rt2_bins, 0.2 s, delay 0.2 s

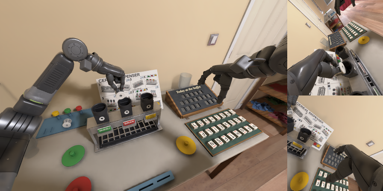R 491 -194 343, 16 5 -99, 92 36 17, 89, tips 15 -6 125, 24 98 126, 6 99 126, -10 40 66, -22 39 59. L 515 179 302, 5 -5 -100, -55 84 -7, 0, tips 15 -39 124, 16 -52 126, 6 -45 62, -10 -42 56, -22 -42 51. Base. Head 8 32. Camera 123 12 571, 80 11 -59, 13 -99 -1

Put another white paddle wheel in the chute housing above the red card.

0 128 128 128 128 128 128 18 128 128 128 128 128 128 128 128 128 128 128 128 128 128 128 128 127 125 127 128 128 255 128 128 128 128 128 128 128 128 128 128 128 128 128 128 128 128 128 128 128 128
